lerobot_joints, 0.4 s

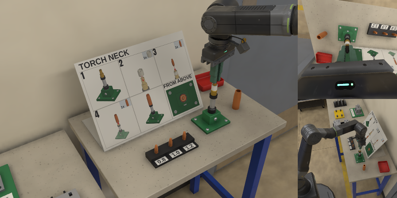R joints -14 42 59 0 79 -166, 658 84 1010, 0 0 -100, -1 100 0, 10. Torso joints 421. Camera 157 820 1574, 60 -53 -60, -68 -73 -3
{"j1.pos": -14.3, "j2.pos": 42.3, "j3.pos": 58.8, "j4.pos": -0.1, "j5.pos": 78.5, "j6.pos": -166.3, "grip.pos": 10, "t1.pos": 421.2}

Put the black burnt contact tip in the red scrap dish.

{"j1.pos": -14.3, "j2.pos": 42.4, "j3.pos": 58.2, "j4.pos": 0.0, "j5.pos": 79.3, "j6.pos": -165.1, "grip.pos": 20, "t1.pos": 421.2}
